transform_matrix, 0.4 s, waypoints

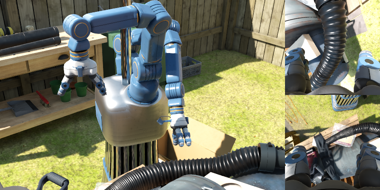R -300 -450 1303, 0 0 -100, 99 -17 0, 115, tips 0 -72 116, 15 70 117, -15 70 117. L 88 -445 993, -9 -57 -82, 10 81 -57, 115, tips 0 72 116, 15 -71 117, -15 -71 117. Camera -413 -1443 1805, 28 84 -47, 95 -31 1
right matrix: 0.171 0.985 -0.002 -0.300 0.985 -0.171 0.000 -0.450 -0.001 -0.002 -1.000 1.303; gripper: 0.115; thumb: 0.000 -0.072 0.116; index: 0.015 0.070 0.117; middle: -0.015 0.070 0.117
left matrix: -0.991 0.099 -0.094 0.088 0.135 0.814 -0.565 -0.445 0.020 -0.573 -0.820 0.993; gripper: 0.115; thumb: 0.000 0.072 0.116; index: 0.015 -0.071 0.117; middle: -0.015 -0.071 0.117

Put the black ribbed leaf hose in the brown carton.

right matrix: 0.171 0.985 -0.002 -0.301 0.985 -0.171 0.000 -0.450 -0.001 -0.002 -1.000 1.304
left matrix: -0.984 0.145 -0.104 0.079 0.179 0.797 -0.577 -0.449 -0.001 -0.586 -0.810 0.989
